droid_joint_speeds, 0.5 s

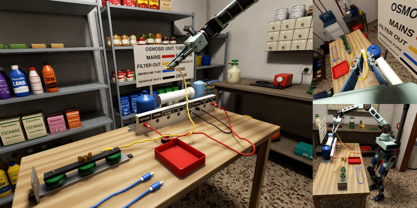R joints 46 46 24 71 38 68 77, 659 -135 316, 41 67 -62, 85 -52 0, 14. Torso joints 415. Camera 182 513 379, 64 -70 -30, -75 -66 -4

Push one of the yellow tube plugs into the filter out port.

[0.52, 0.01, 0.03, 0.56, 0.45, -0.45, -0.49, 1.00, 0.000]
